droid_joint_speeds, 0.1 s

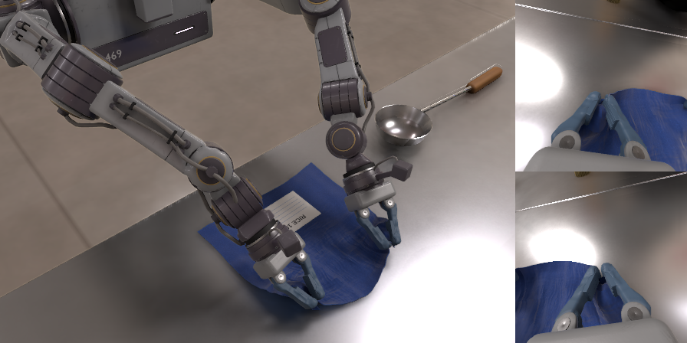R joints 100 3 38 60 18 15 150, 637 -84 38, 80 14 -58, 18 -98 0, 2. L joints 91 12 59 58 21 17 126, 641 86 38, 79 -19 -58, -23 -97 0, 2. Torso joints 404. Base. Camera 886 -386 656, -57 46 -69, 63 77 -1

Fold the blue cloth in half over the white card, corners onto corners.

[0.08, 0.10, -0.05, 0.27, -0.22, 0.31, -0.07, 0.93, 0.04, 0.15, -0.08, 0.24, -0.32, 0.14, -0.14, 0.92, 0.000, 0.000, 0.000, 0.00]
